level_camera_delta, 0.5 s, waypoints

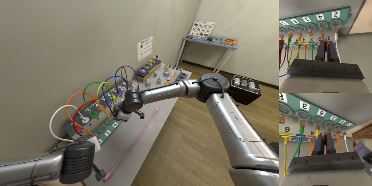R -120 460 256, -54 84 1, 8 6 -100, 12. L -224 447 114, -36 83 42, -82 -8 -56, 12. Base. Camera 604, 0 73 69, 100 0 0

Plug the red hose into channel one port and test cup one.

R427513484494516507489 L433502552508474497488 B500500500
